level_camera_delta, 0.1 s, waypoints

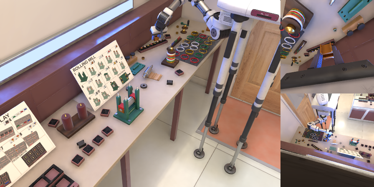R 112 882 1614, -17 88 44, -92 1 -38, 31. Base. Camera 1110, 0 66 75, 100 0 0

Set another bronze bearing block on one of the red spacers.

R460500413500495500469 B500499500
